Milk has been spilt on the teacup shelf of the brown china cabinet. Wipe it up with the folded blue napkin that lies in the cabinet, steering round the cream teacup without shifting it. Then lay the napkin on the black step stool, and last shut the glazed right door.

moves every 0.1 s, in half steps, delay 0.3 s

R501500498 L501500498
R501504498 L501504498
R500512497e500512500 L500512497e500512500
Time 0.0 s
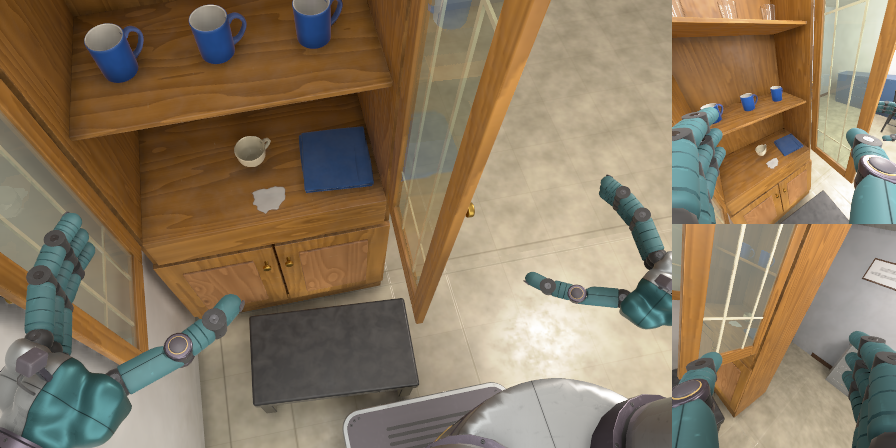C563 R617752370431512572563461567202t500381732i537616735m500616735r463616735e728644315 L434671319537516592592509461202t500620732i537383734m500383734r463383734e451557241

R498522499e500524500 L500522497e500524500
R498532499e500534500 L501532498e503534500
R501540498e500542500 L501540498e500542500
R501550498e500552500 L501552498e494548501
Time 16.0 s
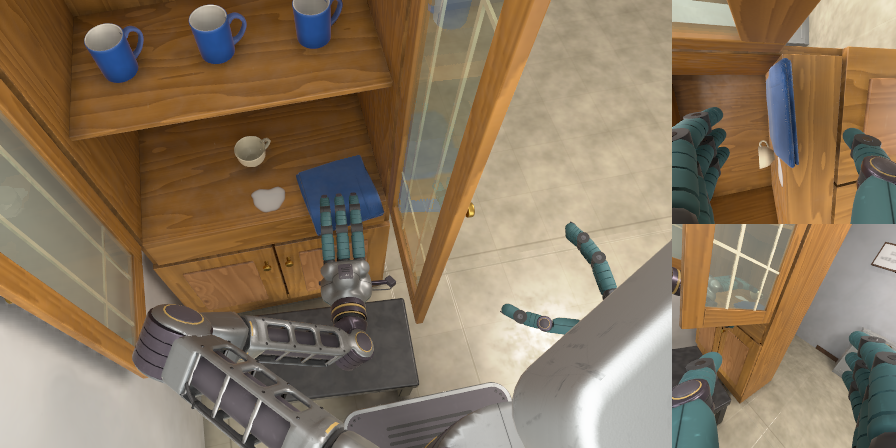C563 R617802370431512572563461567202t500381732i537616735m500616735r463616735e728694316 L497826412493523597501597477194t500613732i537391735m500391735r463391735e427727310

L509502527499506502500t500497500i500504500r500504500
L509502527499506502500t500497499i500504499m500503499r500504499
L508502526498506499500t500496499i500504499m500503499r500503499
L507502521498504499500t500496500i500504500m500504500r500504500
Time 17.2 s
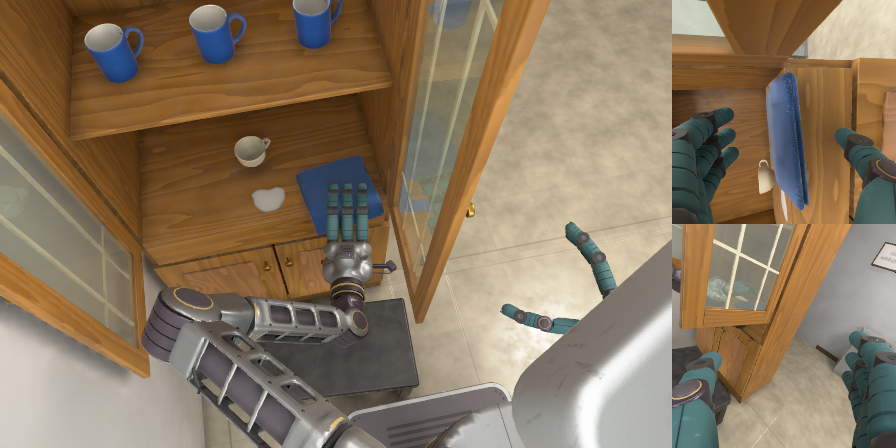C563 R617802370431512572563461567202t500381732i537616735m500616735r463616735e728694315 L502827424501524597500597476163t500599732i537410734m500408735r463409734e431724317

Lt500495499i500506500m500505500r500506500
Lt500495500i500506500m500505500r500506500
Lt500495500i500506500m500505500r500506500
Lt500495500i500506500m500505500r500506500
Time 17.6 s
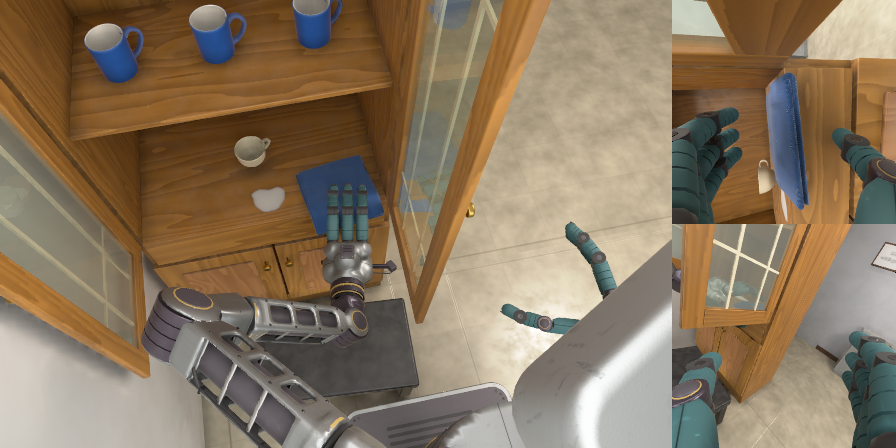C563 R617802370431512572563461567202t500381732i537616735m500616735r463616735e728694315 L502827424501524597500597476154t500595732i537417734m500413734r463414734e431724317

Lt500494500i500506500m500506500r500506500
Lt500494500i500506500m500506500r500506500
Lt500481502i500513500m500513500r500513500
Lt500481501i500506502m500510501r500508501
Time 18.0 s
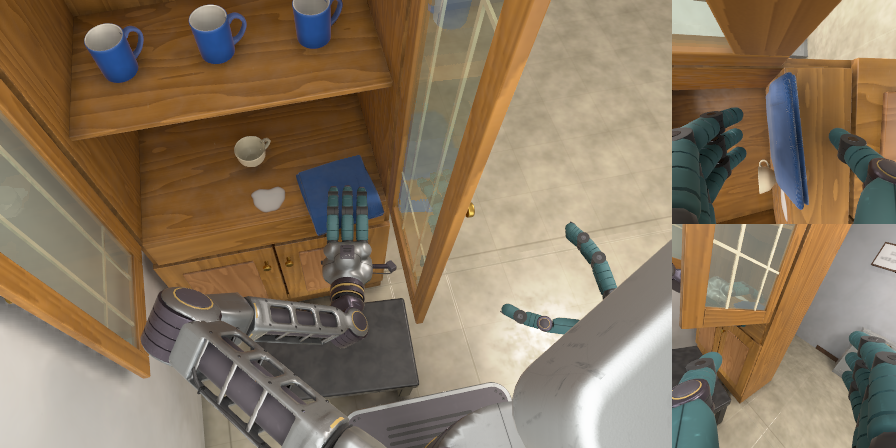C563 R617802370431512572563461567202t500381732i537616735m500616735r463616735e728694316 L502827424501524597500597476140t500588732i537425734m500420734r463422734e431724317

Lt500478500i500513500m500513500r500513500
Lt500476497i500513499m500513499r500513499
Lt500476497i500513499m500513499r500513499
Lt500478497i500512499m500512499r500512499
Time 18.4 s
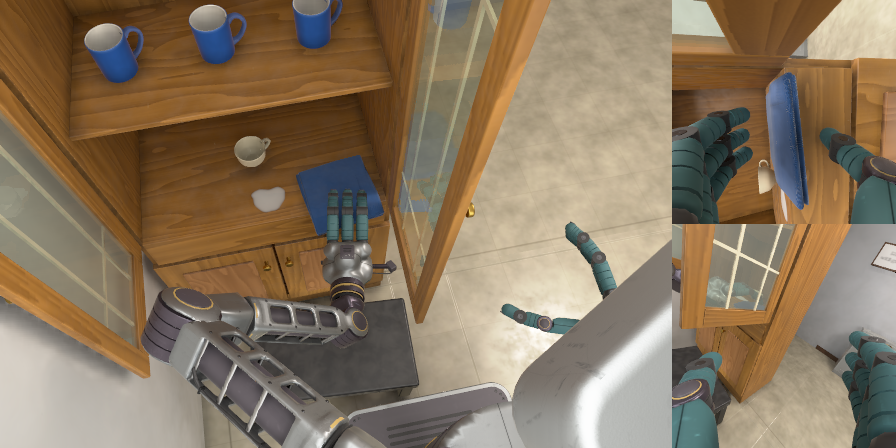C563 R617802370431512572563461567202t500381732i537616735m500616735r463616735e728694316 L502827424501524597500597476113t500572733i537434735m500431735r463433735e431724317

Lt500482497i500512498m500512498r500512498
Lt500484498i500512498m500512498r500512498
Lt500485498i500512497m500512497r500512497
Lt500486498i500512497m500512497r500512497
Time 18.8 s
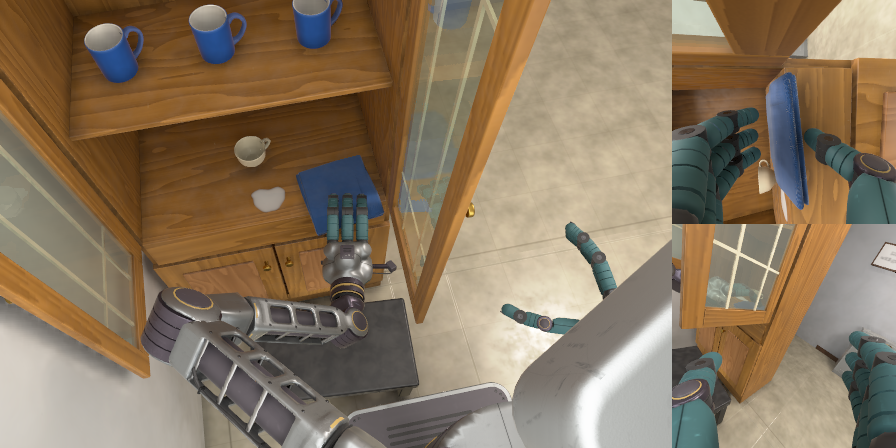C563 R617802370431512572563461567202t500381732i537616735m500616735r463616735e728694315 L502827424501524597500597476070t500545730i537450734m500447734r463448733e431724317

Lt500487498i500512497m500512497r500512497
Lt500487498i500512497m500512497r500512497
Lt500487497i500511496m500512496r500511496
Lt500487497i500511496m500511496r500511496
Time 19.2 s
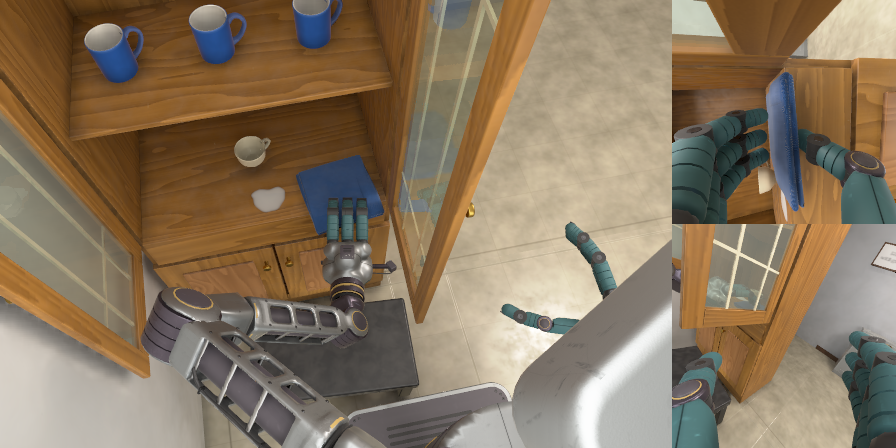C563 R617802370431512572563461567202t500381732i537616735m500616735r463616735e728694315 L502827424501524597500597476038t500528727i537465730m500462730r463464730e431724317

Lt500488498i500511496m500511496r500511496
Lt500490500i500511496m500511496r500511496
hold
Lt500487497
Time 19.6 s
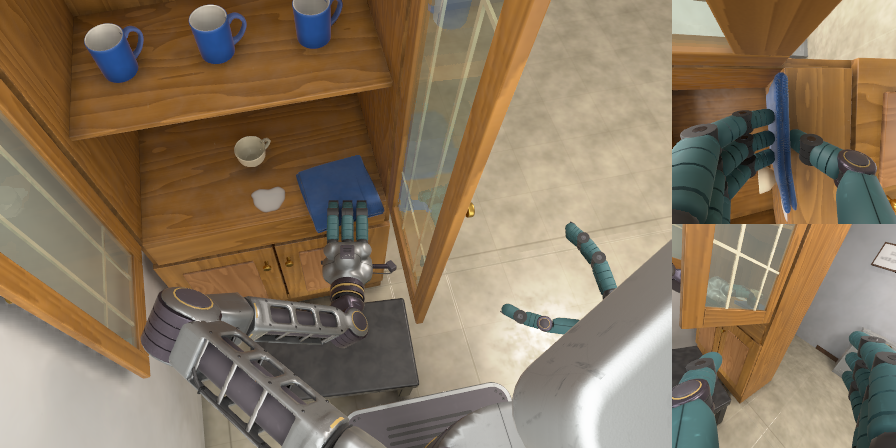C563 R617802370431512572563461567202t500381732i537616735m500616735r463616735e728694315 L502827424501524597500597476016t500518727i537474727m500474726r463474727e431724317

hold
Lr500508496
L497496498497500500500t500499500i500489507m500487508r500488508
L491492495492504501500t500492497i500492506m500491507r500492507
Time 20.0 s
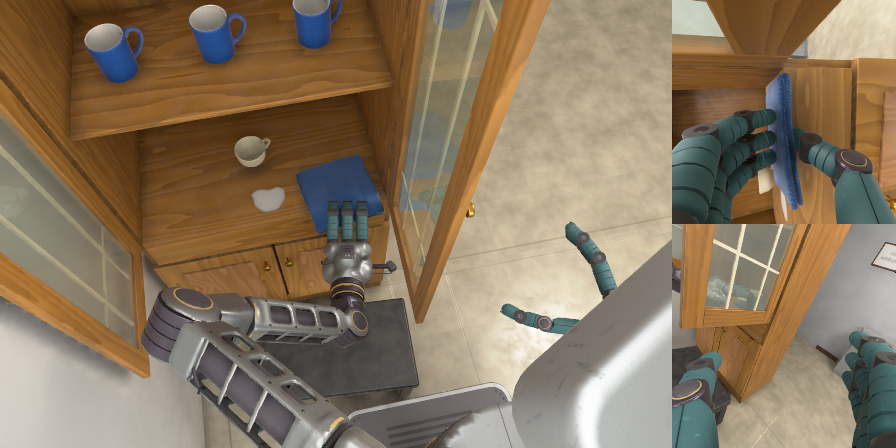C563 R617802370431512572563461567202t500381732i537616735m500616735r463616735e728694316 L502827424501524597500597476016t500520730i537476727m500475726r463475726e431724317

L486488495484508501500t500486494i500499503m500498504r500498504e485438493
L482486491482510501500t500485494i500506499m500505500r500506499
L476484489482510501500i500508498m500506499
L463488489484510501500i500509498m500506499r500507498
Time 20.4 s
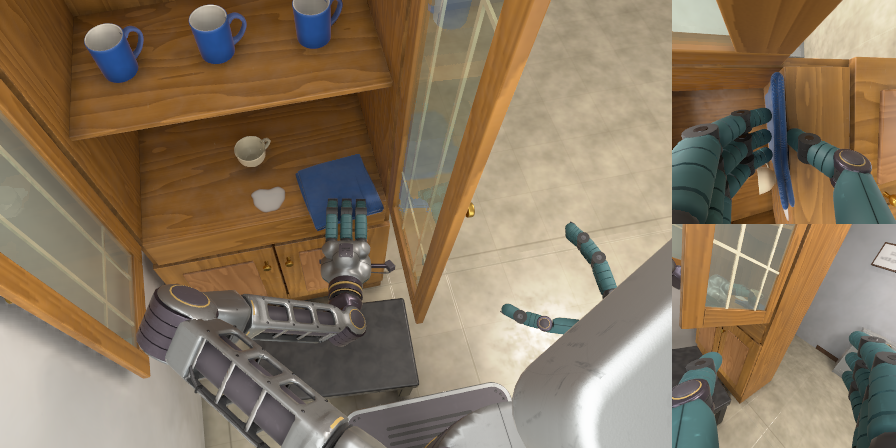C563 R617802370431512572563461567202t500381732i537616735m500616735r463616735e728694316 L500826424504530595498596470018t500514728i537468733m500467733r463468733e429717316

L454494487489510501500r500508498
L449498488494508501500
L447502490498506499500
L447502490500504500500i500509498
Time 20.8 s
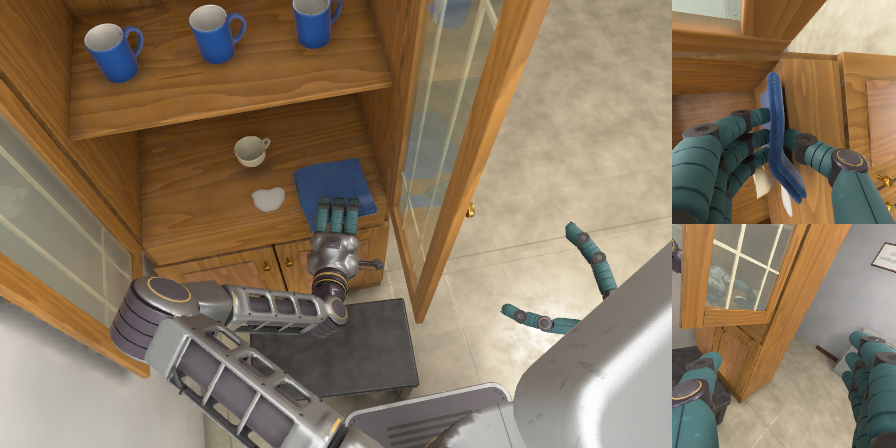C563 R617802370431512572563461567202t500381732i537616735m500616735r463616735e728694315 L495824421509539592496592461015t500512728i537469733m500469733r463468733e426704314

L449502491500504500500
L448502492e482492468
L448502492e483498469
L448500492e485498471
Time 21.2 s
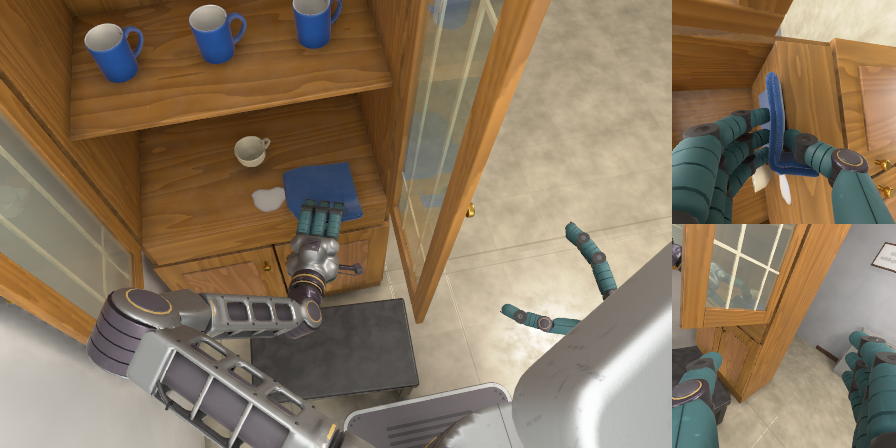C563 R617802370431512572563461567202t500381732i537616735m500616735r463616735e728694315 L485824419514541590494591460015t500512728i537469733m500469733r463469733e422698307

L448500492
L448500492
L451502492
L451502492
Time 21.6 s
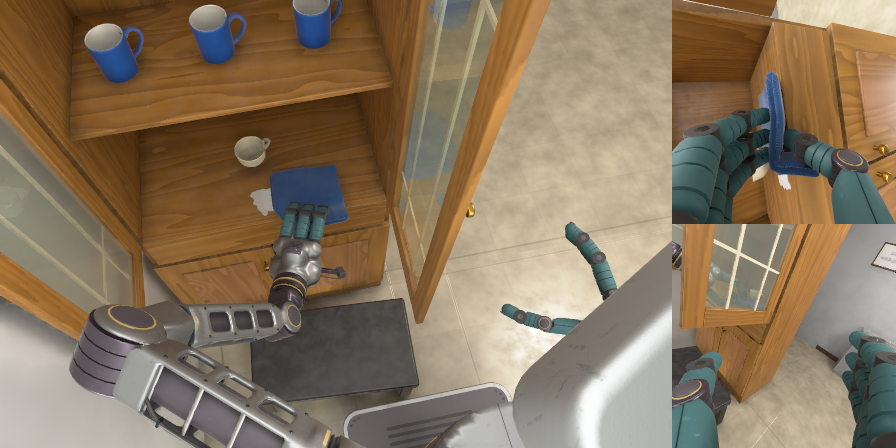C563 R617802370431512572563461567202t500381732i537616735m500616735r463616735e728694316 L475824417515541590494591460015t500512728i537469734m500469733r463469733e418696300

L449500494
L448500492
L449502491
L451500492
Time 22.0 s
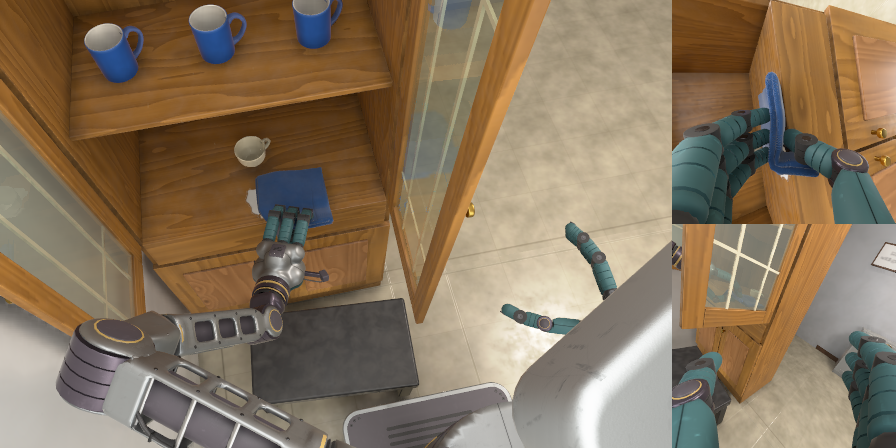C563 R617802370431512572563461567202t500381732i537616735m500616735r463616735e728694316 L465824415515541590494591460015t500512728i537469734m500469733r463469733e415694294

L451500492t500491497i500510497m500507498
L451502492
L449502491
L443500492e491500475
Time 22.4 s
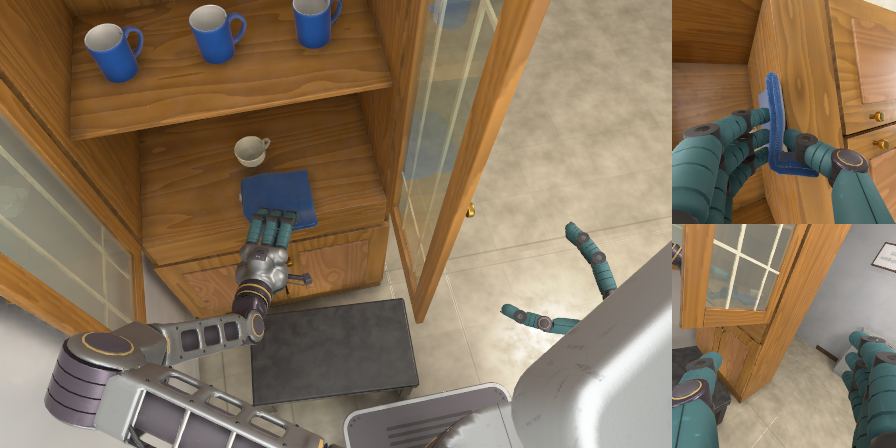C563 R617802370431512572563461567202t500381732i537616735m500616735r463616735e728694316 L454824413515541590494591460015t500512728i537469734m500469733r463469733e413693288

L447498487e491498473
L458496473e490494470
L476494456e490488464
L497490445
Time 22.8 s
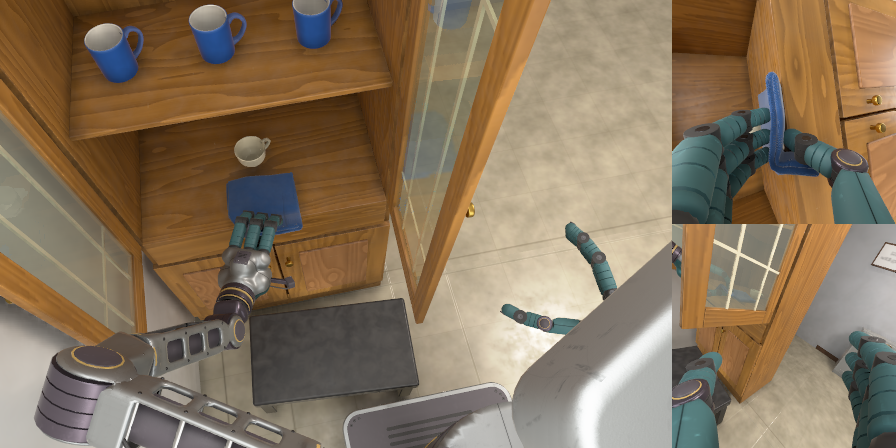C563 R617802370431512572563461567202t500381732i537616735m500616735r463616735e728694316 L444824411515541590494591460015t500512728i537469734m500469733r463469733e411692284

L517490445
L535490459
L548494474
L558498494
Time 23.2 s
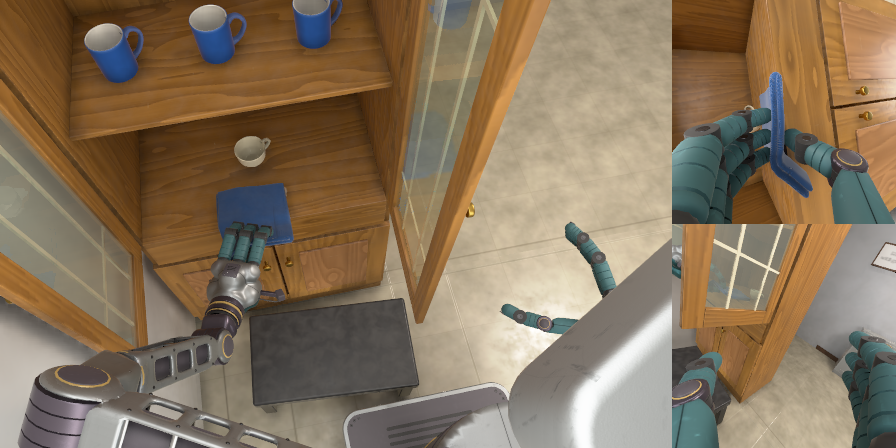C563 R617802370431512572563461567202t500381732i537616735m500616735r463616735e728694316 L441823401514541590494591460015t500513729i537470733m500469733r463469733e409689276

L562500508
L564500509
L559500495500502500500
L549496470497502500500
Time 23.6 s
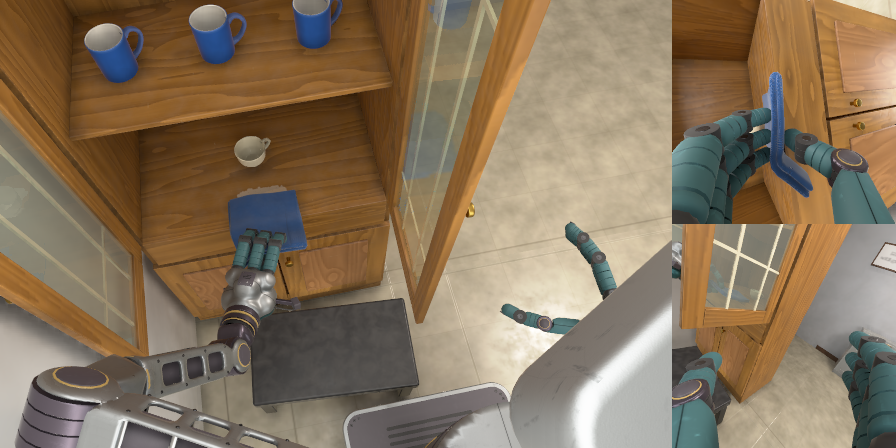C563 R617802370431512572563461567202t500381732i537616735m500616735r463616735e728694316 L451822397513541590494591460015t500513729i537470733m500469733r463469733e409688276

L539498447
L530500432494498501500
R500500500 L530514432493494499500
L540534448490484500500
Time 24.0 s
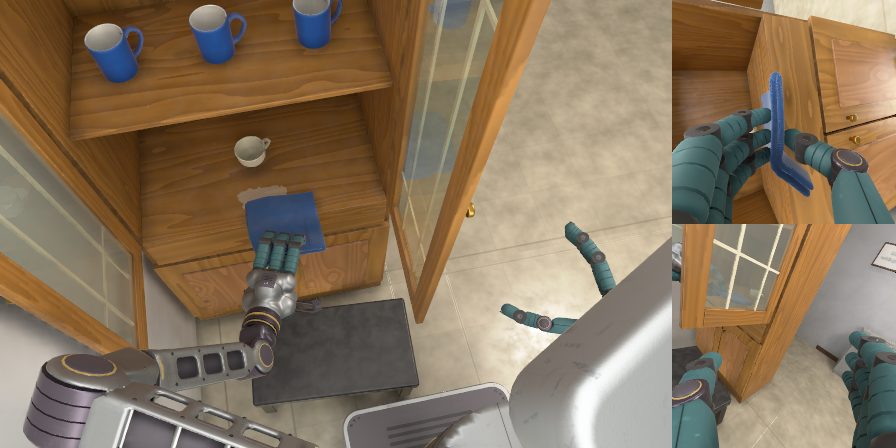C563 R617802370431512572563461567202t500381732i537616735m500616735r463616735e728694316 L463821392513542590494591458015t500513729i537470733m500469733r463469733e410688279

L547548463487480500500
R501500498 L542544475487480500500
L528530484492486501500
R500500497 L515516491494494501500i500510496m500507498r500508498
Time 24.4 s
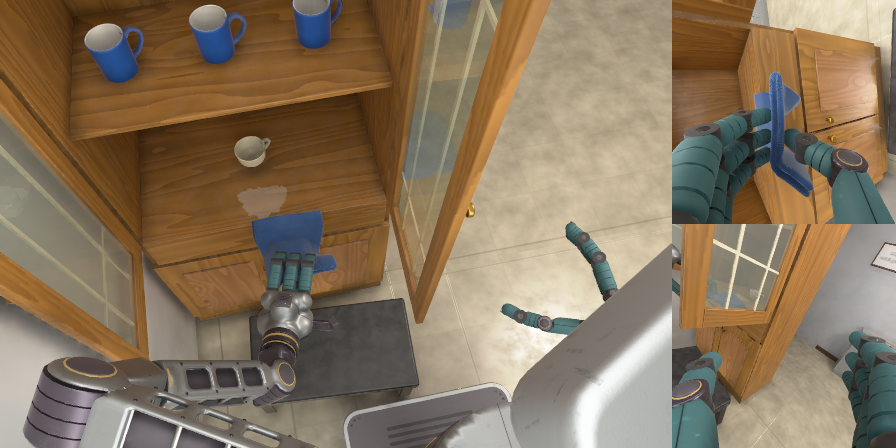C563 R617802370431512572563461567202t500381732i537616735m500616735r463616735e728694316 L471828380504549587498587451015t500513729i537470733m500469733r463469733e411693282

hold
hold
L498498499
L501506498
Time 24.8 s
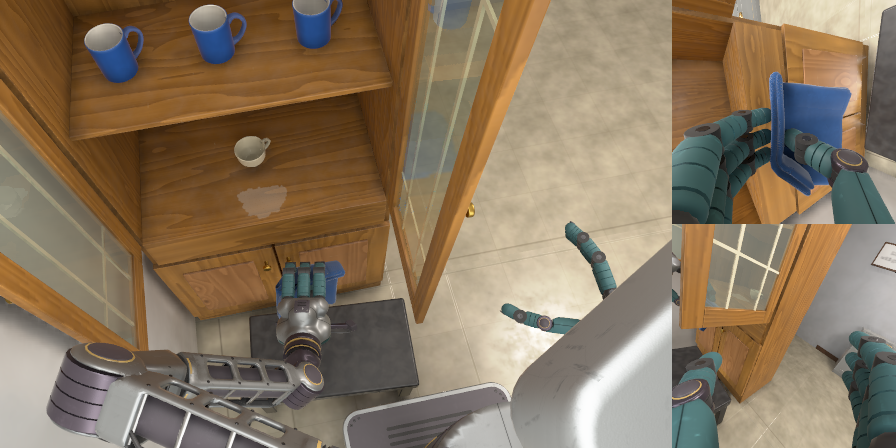C563 R616802370431512572563461567202t500381732i537616735m500616735r463616735e728693316 L475832378498553585501585447015t500513729i537470733m500470733r463469733e412698287

L510528497500502500500
L518554499500504500500e502556507
L524576498500506500500e507580511
L530592498497506500500e510586513
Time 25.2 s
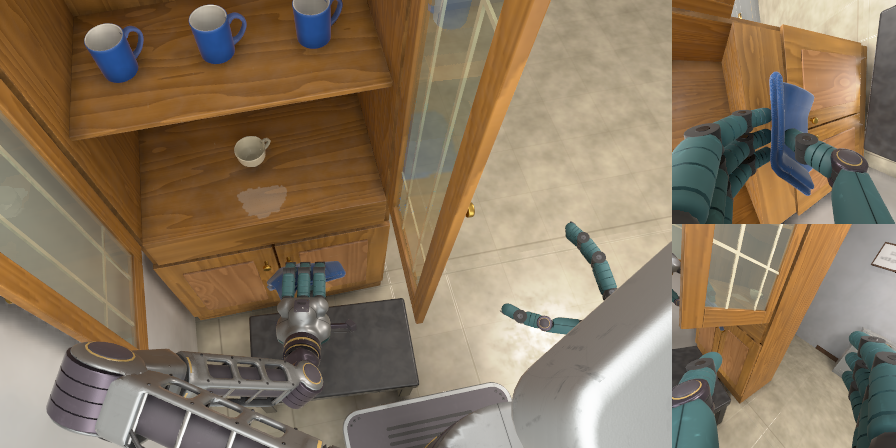C563 R617802370431512572563461567202t500381732i537616735m500616735r463616735e728694316 L475833378499553585501585447015t500513729i537470733m500470733r463469733e412698287

L532598497497506500500e516592515
L531600496497506500500
L532600494497506500500
L534598496497506500500
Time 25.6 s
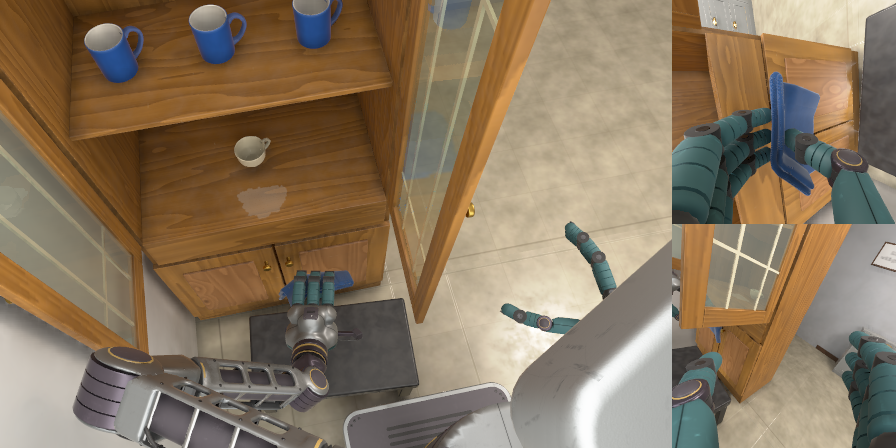C563 R617802370431512572563461567202t500381732i537616735m500616735r463616735e728694316 L481851378502554584498584446015t500513729i537470733m500470733r463469733e413713289

L532600497496506499500
L531600496496508499500
L529600495494506501500e532574504
L526596490494504501500e534574501
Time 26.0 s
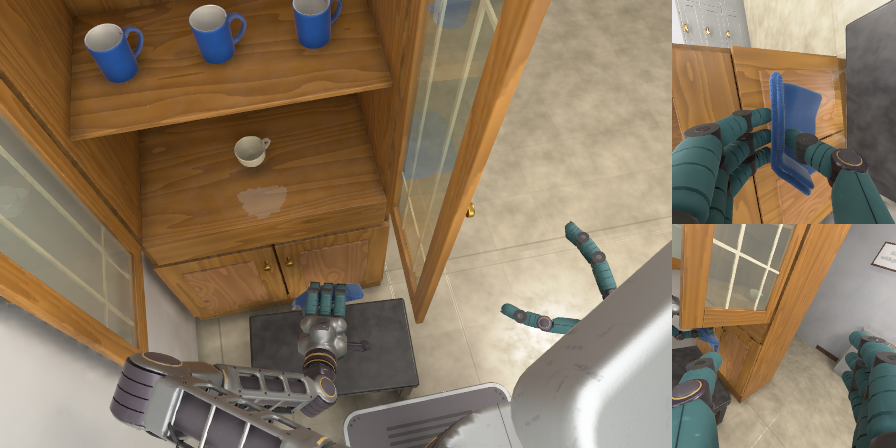C563 R617802370431512572563461567202t500381732i537616735m500616735r463616735e728693316 L489876378507554584495584446015t500513729i537470733m500470733r463469733e420738293

L516592482
L508584471
L504572455494500501500
L506556444490500503500
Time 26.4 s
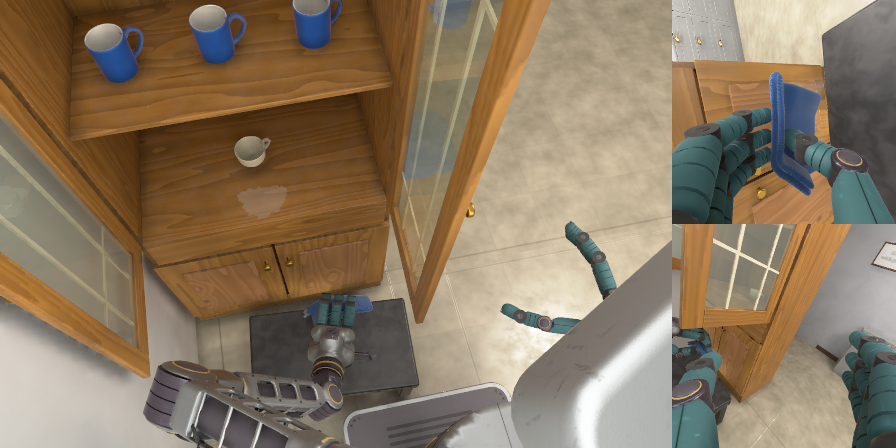C563 R617802370431513572563461567202t500381732i537616735m500616735r463616735e728693316 L494895377510555583493584446015t500513729i537470733m500470733r463469733e426752293

L506544436488500503500
L509540436487500500500
L506544439487500500500
L506546444489500501500
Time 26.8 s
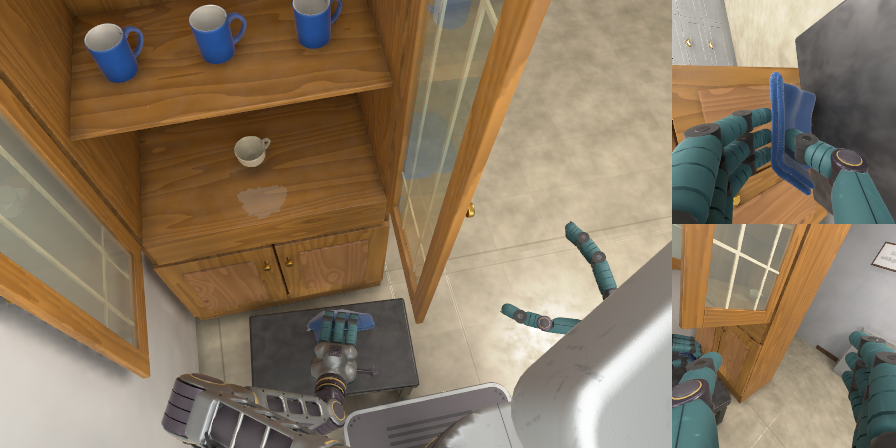C563 R617802370431512572563461567202t500381732i537616735m500616735r463616735e728694316 L496910365510559580492581442015t500513729i537470733m500470733r463469733e431764289

L506550449489500501500e511524486
L506552456489500501500e511524489
L505550464489500501500
L504546468490500503500
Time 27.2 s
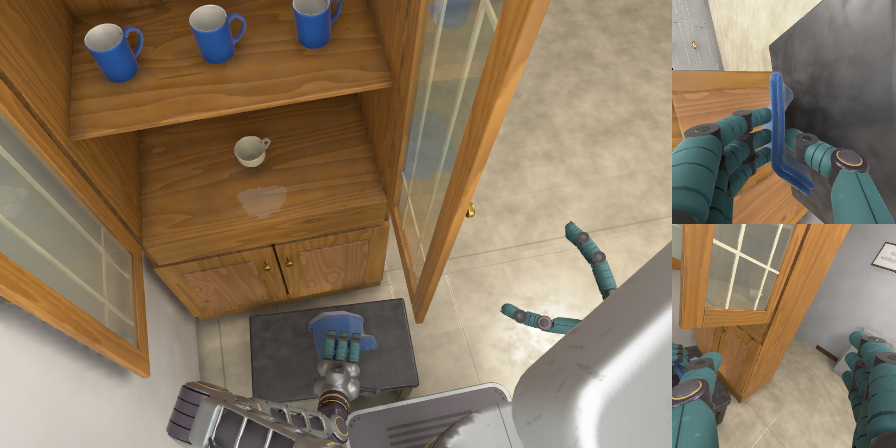C563 R617802370431512572563461567202t500381732i537616735m500616735r463616735e728694316 L497921353510565576492576436015t500513729i537470733m500470733r463469733e433769285

L501542473490500503500
L504532478492500501500
L501516488
hold
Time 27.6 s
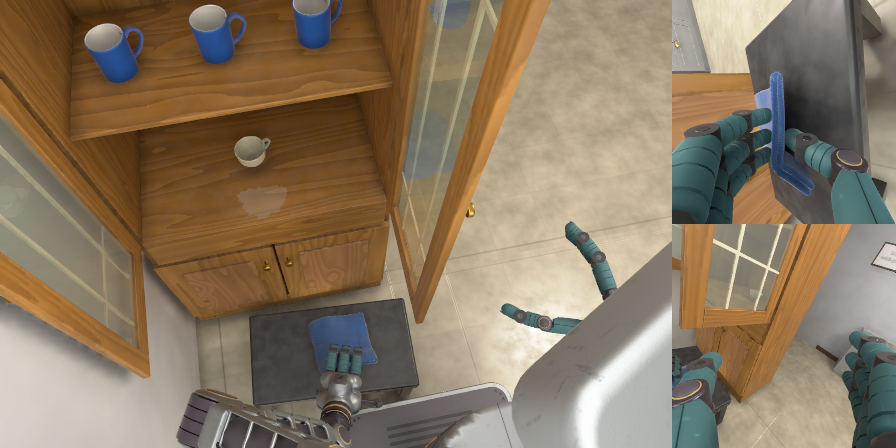C563 R617802370431512572563461567202t500381732i537616735m500616735r463616735e728694316 L498930346509569572491573432015t500513729i537470733m500470733r463470733e436773284

hold
hold
hold
hold
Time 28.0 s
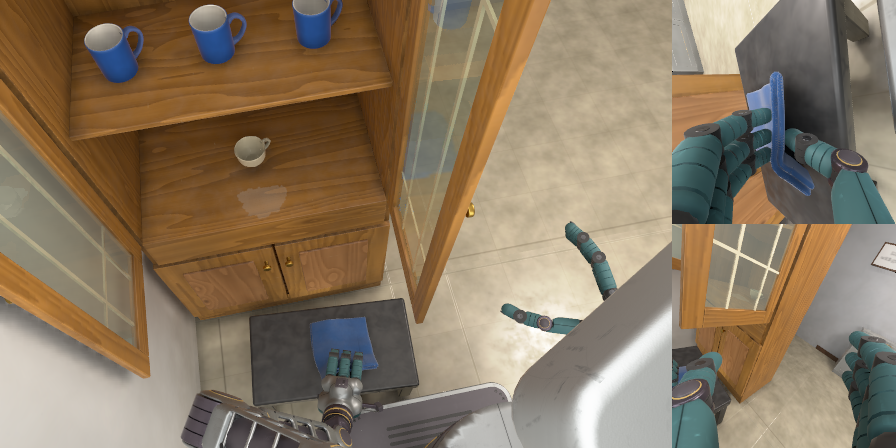C563 R617802370431512572563461567202t500381732i537616735m500616735r463616735e728694316 L499933344509570570491571430015t500513729i537470733m500470733r463470733e437776284

L499500502
hold
hold
hold
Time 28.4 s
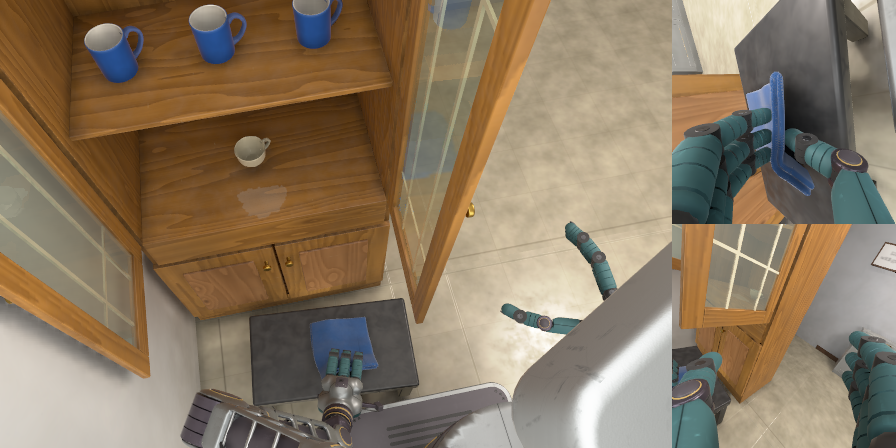C563 R617802370431512572563461567202t500381732i537616735m500616735r463616735e728694316 L499933344509571570491571430015t500513729i537470733m500470733r463470733e437775284

L500496500t500494498i500506499m500504499r500505499
L500494500t500499500i500501500m500501500r500501500
Lt500501500i500499500m500499500r500499500
Lt500501500i500499500m500498500r500498500
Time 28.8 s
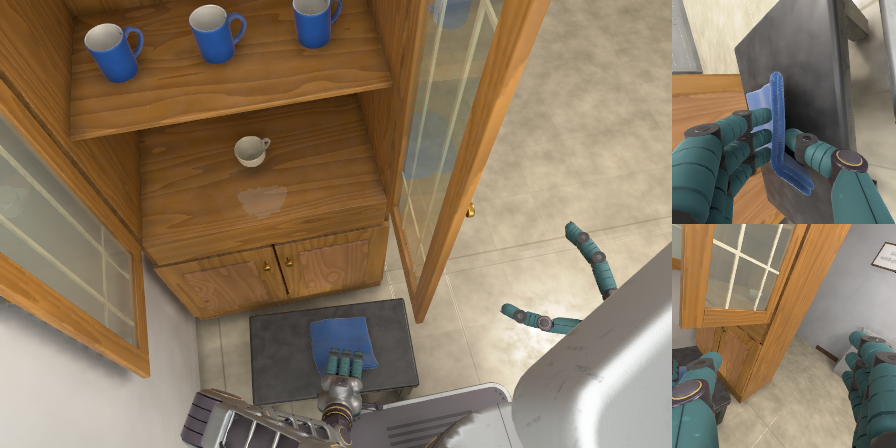C563 R617802370431512572563461567202t500381732i537616735m500616735r463616735e728694316 L498933344509571570491571430015t500513729i537470733m500470733r463469733e437775284

L500500500t500502500i500498500m500498500r500498500
Li500497500m500497500r500497500
Lt500513500i500492500m500492500r500492500
Lt500525501i500486500m500486501r500487500
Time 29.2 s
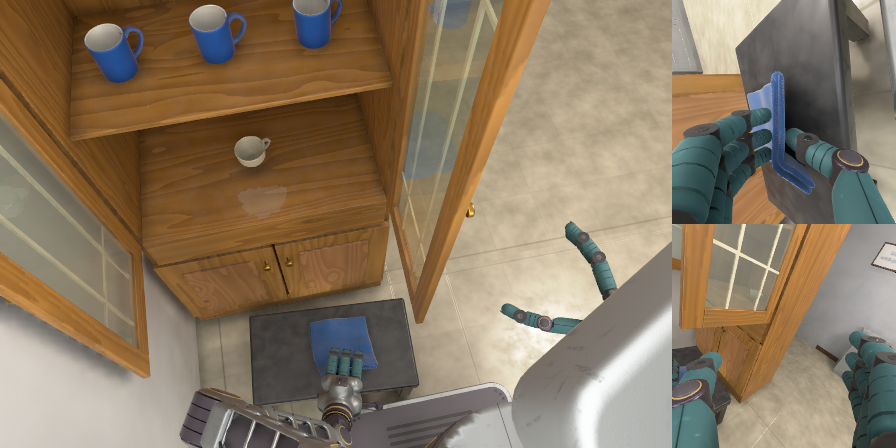C563 R617802370431512572563461567202t500381732i537616735m500616735r463616735e728694316 L498933345509571570491571430019t500515730i537468733m500468733r463468734e437775285

Rt500501500 Lt500525502i500486501m500486501r500487501
Rt500519508i500487506m500487506r500487506 Li500492501m500492501r500493501
Rt500572517i500459514m500459514r500459514 Li500498501m500498501r500498501
Rt500622507i500425515m500425515r500425515 Lt500504500i500502500m500502500r500502500
